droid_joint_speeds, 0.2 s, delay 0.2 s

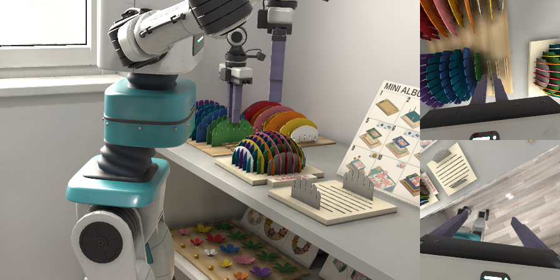R joints 116 52 -84 122 118 -103 74, 329 -200 325, 0 0 -100, 0 -100 0, 128. L joints 83 121 -98 118 86 -75 33, 200 549 95, 1 0 -100, 57 -82 0, 18. Torso joints 389. Base. Camera 334 -1607 573, -9 96 -25, 99 11 4

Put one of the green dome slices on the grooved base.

[0.00, 0.00, 0.00, 0.00, 0.00, 0.00, 0.00, 0.00, 0.00, 0.00, -0.01, 0.00, 0.00, 0.01, 0.00, 1.00, 0.000, 0.000, 0.000, 0.00]
